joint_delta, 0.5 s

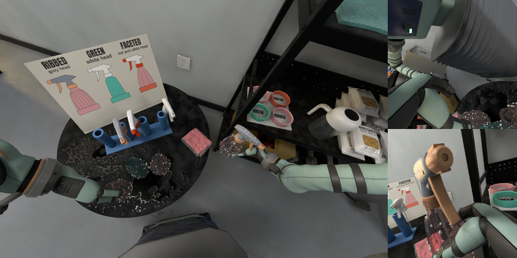R joints 45 93 -76 127 100 47 12, 473 -248 149, 30 81 -50, 94 -34 0, 63, tips 12 3 106, 18 77 106, 4 79 106. L joints 82 93 -70 142 123 -46 -65, 392 151 237, 22 -20 -96, 57 82 -4, 55, tips 13 -5 104, 17 -73 105, 4 -73 105. Torso joints 11. Base. Head -12 34. Camera 334 -18 636, 41 -17 -90, -17 -98 10

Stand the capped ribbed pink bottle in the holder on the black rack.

R461617529522648697510485t504535496i498473498m499486499 L450577515458679358216500t500500500i500500500m500499500 B500500500
